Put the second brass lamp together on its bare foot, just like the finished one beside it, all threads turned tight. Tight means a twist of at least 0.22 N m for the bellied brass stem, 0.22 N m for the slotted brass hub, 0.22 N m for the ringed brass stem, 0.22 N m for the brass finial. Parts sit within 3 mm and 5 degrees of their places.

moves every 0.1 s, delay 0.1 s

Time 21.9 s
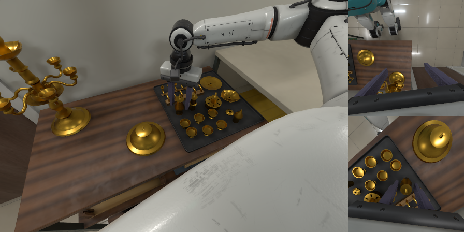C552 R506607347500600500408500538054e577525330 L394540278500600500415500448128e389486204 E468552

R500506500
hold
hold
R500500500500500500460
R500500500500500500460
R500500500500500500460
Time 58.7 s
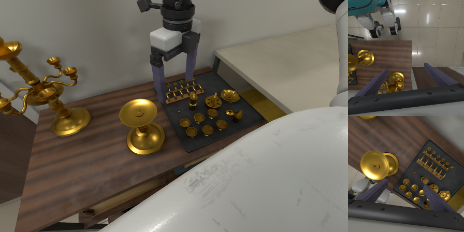C551 R504573335500600499558501581124e576508327 L394541278500600500415500448128e389486204 E468552

R549519529501460500500
R549521530500459499500e535520486
R549523530500459499500e532518484
R547523529501461499500
R541523524501466499500
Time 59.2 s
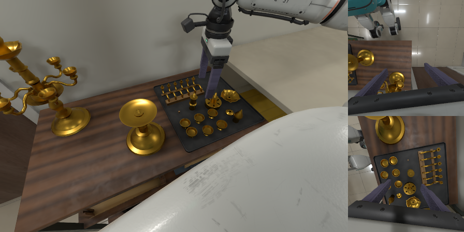C551 R531584351500600499486501599094e597521319 L394540278500600500415500448128e389486204 E468552

R532521520501473499500
R521519513501482500500
R511517507500490500500
R504510503
R501503501
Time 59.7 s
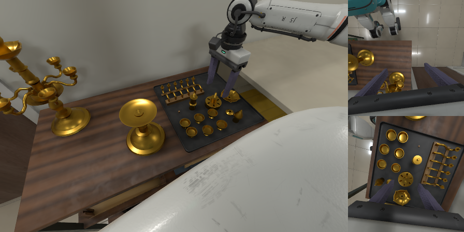C551 R544595358500600499451500587084e605527314 L394540278500600500415500448128e389486204 E468552

hold
hold
R500517500
R500534499
R500539499
R500535499
